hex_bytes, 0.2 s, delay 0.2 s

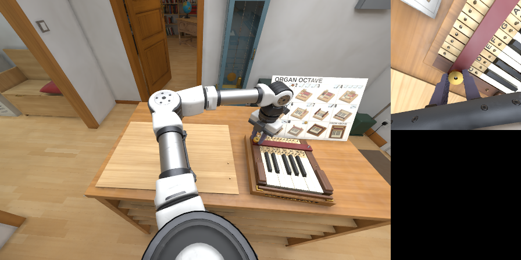R 270 471 407, 0 100 0, 59 0 -80, 27. Base. Camera 1459, 0 71 70, 100 0 0

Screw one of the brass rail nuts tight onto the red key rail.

8008008007FD801DADFFF800800800
